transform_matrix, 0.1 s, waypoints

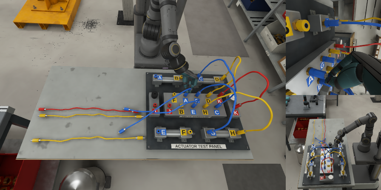R 445 177 923, 67 7 -74, -10 100 0, 0, tips 13 33 104, 13 46 106, 5 37 54. Base. Camera 755 -71 1482, -45 4 -89, -1 100 5
matrix: -0.740 -0.099 0.666 0.445 -0.074 0.995 0.066 0.177 -0.669 -0.001 -0.743 0.923; gripper: 0.000; thumb: 0.013 0.033 0.104; index: 0.013 0.046 0.106; middle: 0.005 0.037 0.054
base: 0.000 0.000 0.000

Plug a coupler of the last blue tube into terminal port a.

matrix: -0.742 -0.101 0.662 0.444 -0.077 0.995 0.065 0.176 -0.666 -0.002 -0.746 0.924; gripper: 0.014; thumb: 0.012 0.021 0.104; index: 0.013 0.059 0.105; middle: 0.005 0.037 0.059
